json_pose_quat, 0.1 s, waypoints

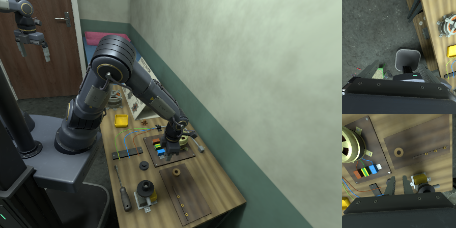R 65 -554 151, 0 0 -100, -96 -28 0, 20. L 380 202 340, 0 0 -100, 0 -100 0, 110. Base. Camera -442 -504 780, 79 -4 -61, 9 -98 18
{"right": {"position": [0.065, -0.554, 0.151], "rotation": [0.001, 0.801, -0.599, 0.000], "gripper": 0.020}, "left": {"position": [0.380, 0.202, 0.340], "rotation": [0.000, -1.000, 0.000, 0.001], "gripper": 0.110}, "base": [0.000, 0.000, 0.000]}

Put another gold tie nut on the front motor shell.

{"right": {"position": [0.002, -0.603, 0.133], "rotation": [0.003, 0.838, -0.546, -0.002]}, "left": {"position": [0.381, 0.203, 0.340]}}
